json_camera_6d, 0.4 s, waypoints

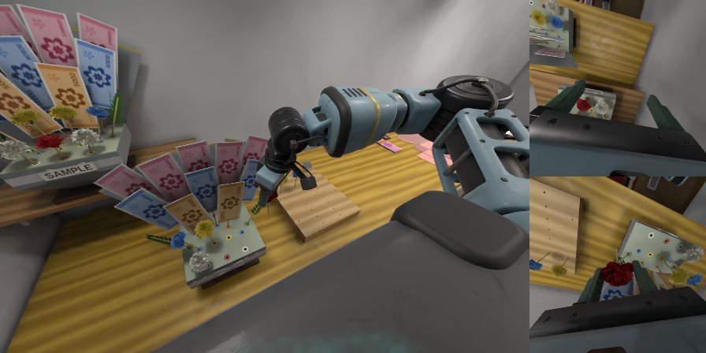R 10 52 491, -17 67 72, -52 56 -64, 51. L -535 -73 201, 0 75 66, -90 28 -33, 110. Base. Head -26 41. Camera 649, 0 -75 -66
{"right": {"position": [0.010, 0.052, 0.491], "rotation": [0.835, 0.486, -0.258, -0.524, 0.562, -0.639], "gripper": 0.051}, "left": {"position": [-0.535, -0.073, 0.201], "rotation": [0.427, 0.595, -0.681, -0.904, 0.277, -0.325], "gripper": 0.110}, "base": [0.000, 0.000, 0.000], "head": [-0.449, 0.720]}

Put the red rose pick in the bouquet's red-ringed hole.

{"right": {"position": [-0.106, 0.146, 0.443], "rotation": [0.950, 0.299, -0.085, -0.265, 0.636, -0.725], "gripper": 0.045}, "left": {"position": [-0.535, -0.073, 0.201], "rotation": [0.427, 0.595, -0.681, -0.904, 0.278, -0.325], "gripper": 0.110}, "base": [0.000, 0.000, 0.000], "head": [-0.448, 0.720]}
